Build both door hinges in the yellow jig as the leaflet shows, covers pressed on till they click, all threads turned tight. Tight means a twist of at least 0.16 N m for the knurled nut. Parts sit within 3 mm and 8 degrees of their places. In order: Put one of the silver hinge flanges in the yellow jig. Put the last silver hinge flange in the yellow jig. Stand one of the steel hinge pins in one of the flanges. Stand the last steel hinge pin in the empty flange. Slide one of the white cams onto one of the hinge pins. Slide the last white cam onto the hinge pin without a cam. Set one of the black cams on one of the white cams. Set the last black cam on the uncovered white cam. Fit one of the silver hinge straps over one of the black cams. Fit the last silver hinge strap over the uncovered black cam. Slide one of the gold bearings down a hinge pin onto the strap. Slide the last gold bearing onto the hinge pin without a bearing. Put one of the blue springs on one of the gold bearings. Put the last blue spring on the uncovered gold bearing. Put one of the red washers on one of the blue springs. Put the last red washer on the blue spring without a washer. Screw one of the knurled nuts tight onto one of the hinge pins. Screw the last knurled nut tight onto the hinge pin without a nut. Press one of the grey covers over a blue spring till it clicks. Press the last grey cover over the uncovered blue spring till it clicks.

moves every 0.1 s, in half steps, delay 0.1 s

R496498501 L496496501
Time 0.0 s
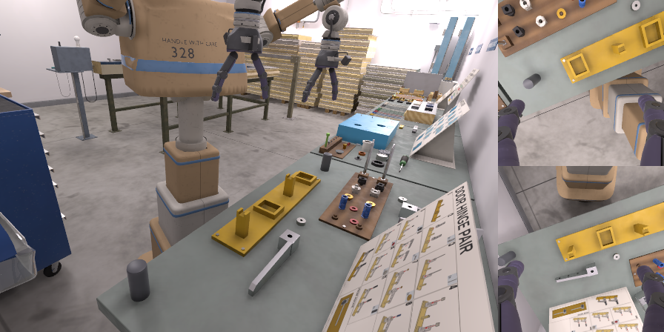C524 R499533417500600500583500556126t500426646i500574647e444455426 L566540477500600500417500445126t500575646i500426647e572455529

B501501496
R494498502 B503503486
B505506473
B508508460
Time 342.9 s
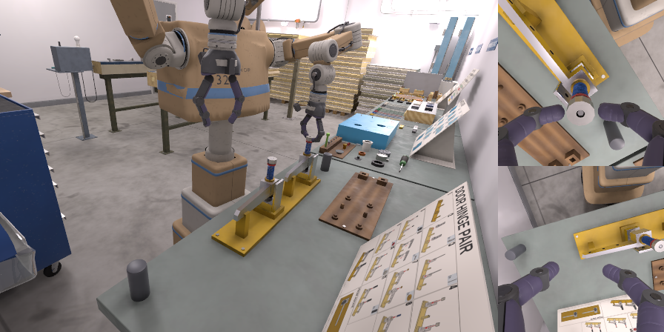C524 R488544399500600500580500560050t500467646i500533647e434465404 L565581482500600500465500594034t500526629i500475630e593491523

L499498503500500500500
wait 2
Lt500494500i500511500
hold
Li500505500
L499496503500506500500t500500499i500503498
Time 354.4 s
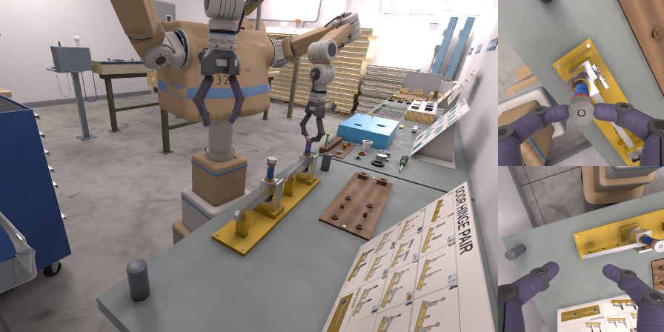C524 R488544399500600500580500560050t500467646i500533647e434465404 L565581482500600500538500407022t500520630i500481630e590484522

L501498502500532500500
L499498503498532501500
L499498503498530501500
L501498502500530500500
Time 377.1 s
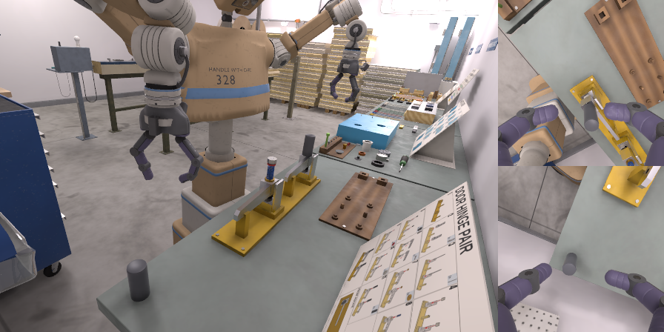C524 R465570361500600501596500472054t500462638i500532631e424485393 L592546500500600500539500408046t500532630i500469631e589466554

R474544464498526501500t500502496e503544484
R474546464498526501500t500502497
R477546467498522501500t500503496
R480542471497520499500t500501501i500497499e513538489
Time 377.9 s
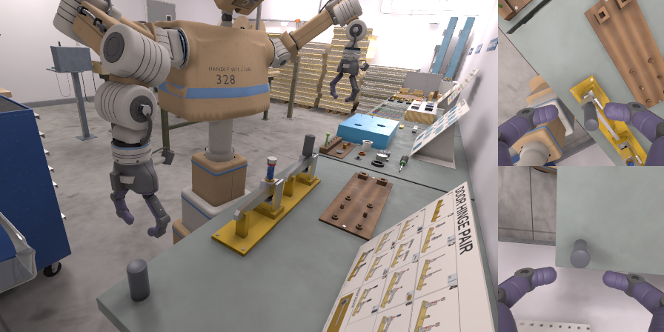C524 R456588348500600501584501446047t500466633i500530630e426499389 L592546499500600500539500408046t500532630i500469631e589466554

R491532490t500501498 L499498504
R494528494
R495522497
R497520499
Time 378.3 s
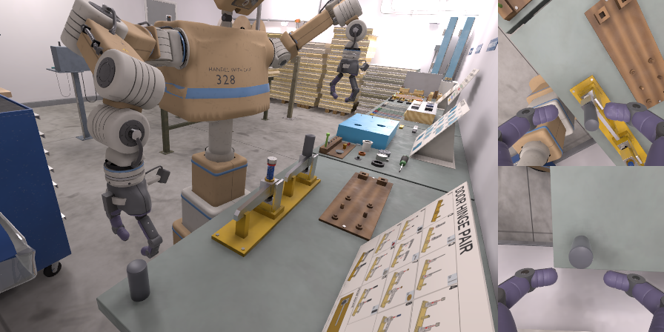C524 R454596345500600501582501443047t500468630i500531630e429505388 L592546500500600500539500408046t500532630i500469631e589466554

R499516503
R501510504
R499504504
hold
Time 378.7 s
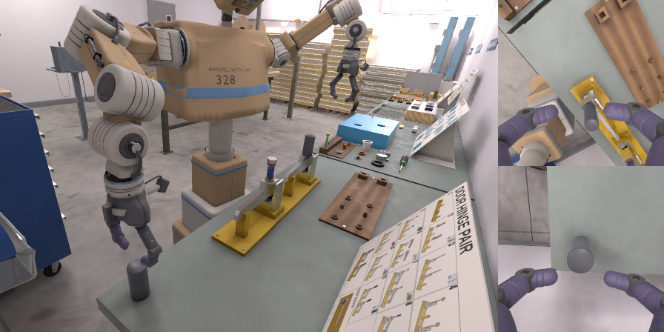C524 R454600344500600501582501443047t500468630i500531630e430507388 L592546500500600500539500408046t500532630i500469631e589466554

hold
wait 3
R499494504
hold
hold
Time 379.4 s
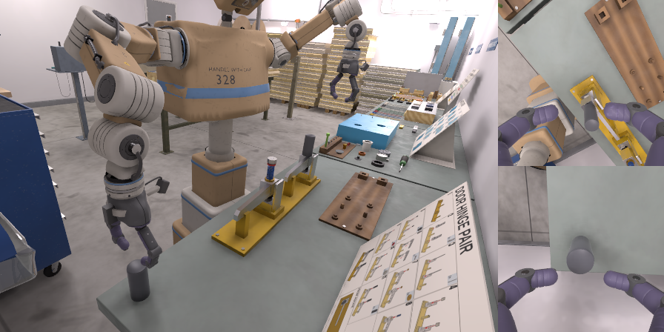C524 R454600344500600501582501443047t500468630i500531630e429508388 L592546500500600500539500408046t500532630i500469631e589466554

hold
R499508504
R499522504497500499500
R499530504
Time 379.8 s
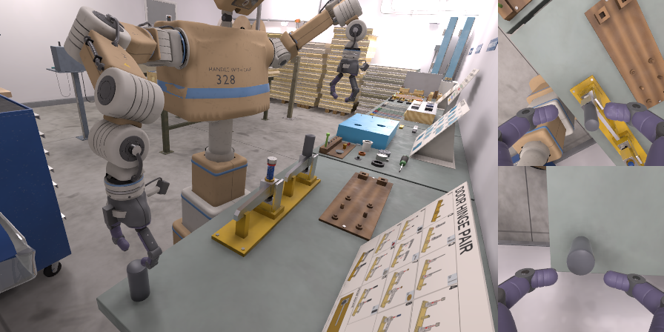C524 R454602344500600501582501443047t500468630i500531630e430508388 L592546500500600500539500408046t500532630i500469631e589466554

R500534506
R501530504
R499526504
R499518503
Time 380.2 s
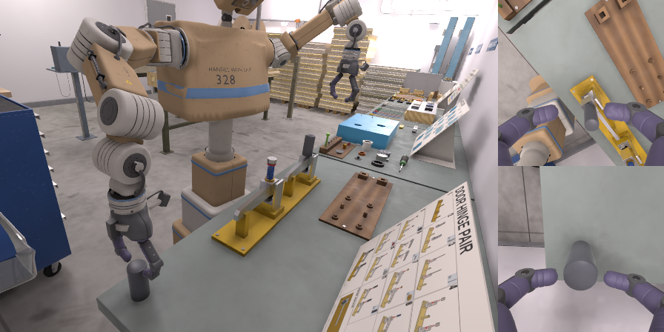C524 R454609344500600500582500443047t500468630i500531630e430512388 L592546500500600500539500408046t500532630i500469631e589466554

R499512504
hold
hold
R499496503
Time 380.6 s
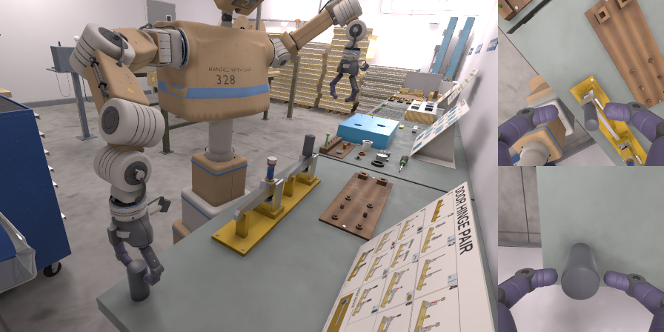C524 R454611344500600500582500443047t500468630i500531630e431514388 L592546500500600500539500408046t500532630i500469631e589466554

hold
Rt500505500i500494500
Rt500511500i500488500
hold
Rt500505500i500495500
Rt500499499i500498498
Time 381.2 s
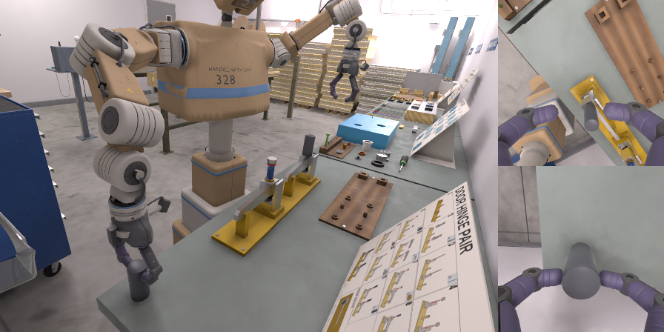C524 R454612344500600500582500443034t500475631i500525631e431514388 L592546500500600500539500408046t500532630i500469631e589466554

Rt500501498i500494497
Rt500504497i500490495
Ri500491496
R499494504t500507498i500491497
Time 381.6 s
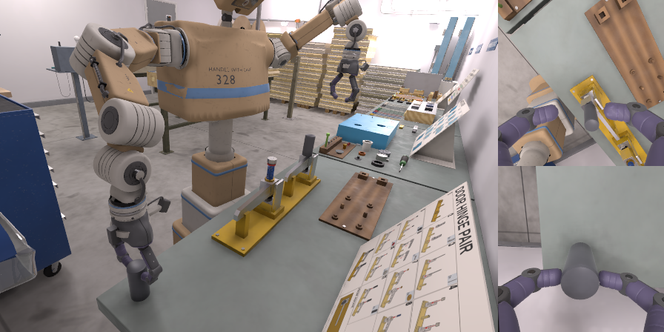C524 R454612344500600500582500443034t500474630i500524630e431514388 L592546500500600500539500408046t500532630i500469631e589466554

R499484504
R499472504
R499460504
R502452506
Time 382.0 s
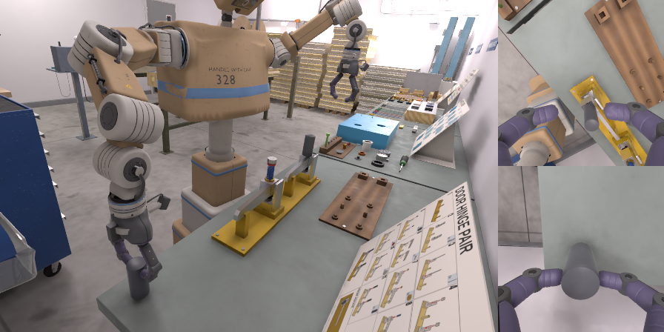C524 R454609344500600500582499443033t500475630i500524630e430513388 L592546500500600500539500408046t500532630i500469631e589466554

R513452515500496500500
R524454528500492500500
R537452543501486502500
R552448557501482502500
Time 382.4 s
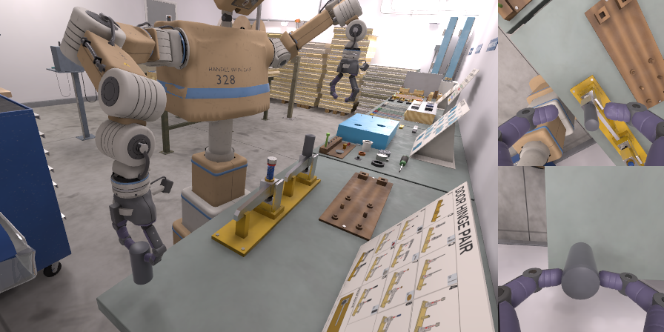C524 R457600347501600499584499445033t500475630i500524630e427507388 L592546500500600500539500408046t500532630i500469631e589466554

R567444571500476500500
R577438583500468500500
R580436588501462502500e537460505
R583438589503460501500e551450509
